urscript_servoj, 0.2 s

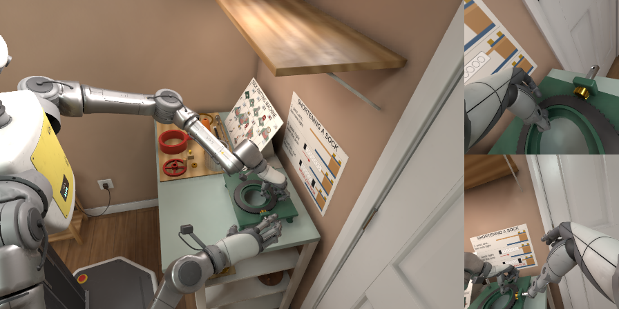R joints 0 54 -20 130 -11 -34 112, 583 -273 267, 61 64 -47, 79 -45 42, 104, tips 9 -10 133, 25 112 135, 6 113 135, -11 113 131. L joints 73 20 -87 67 50 -34 46, 778 -83 74, 8 -7 -99, -80 60 -10, 17, tips 16 -27 123, 17 -74 123, 7 -47 79, -11 -44 69. Torso joints 738. Base. Camera 345 -651 898, 30 69 -66, 93 -37 4
servoj([0.0049, 0.9471, -0.3518, 2.2774, -0.1963, -0.5908, 1.9611]) # right
rq_move(0) # right
set_thumb([0.009, -0.010, 0.133]) # right
set_index([0.025, 0.112, 0.135]) # right
set_middle([0.006, 0.113, 0.135]) # right
set_ring([-0.011, 0.113, 0.131]) # right
servoj([1.2758, 0.3499, -1.5108, 1.1740, 0.8686, -0.6004, 0.8112]) # left
rq_move(212) # left
set_thumb([0.016, -0.027, 0.123]) # left
set_index([0.017, -0.074, 0.123]) # left
set_middle([0.007, -0.047, 0.079]) # left
set_ring([-0.011, -0.044, 0.069]) # left
set_torso([0.738])
set_base([0.000, 0.000, 0.0000])

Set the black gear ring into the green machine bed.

servoj([0.0048, 0.9477, -0.3517, 2.2785, -0.1962, -0.5916, 1.9612]) # right
set_middle([0.007, 0.113, 0.135]) # right
servoj([1.2970, 0.3732, -1.4981, 1.2171, 0.8802, -0.6296, 0.8164]) # left
rq_move(214) # left
set_thumb([0.016, -0.028, 0.123]) # left
set_index([0.018, -0.074, 0.123]) # left
set_middle([0.007, -0.048, 0.079]) # left
set_ring([-0.010, -0.043, 0.070]) # left
set_base([0.000, 0.000, -0.0004])
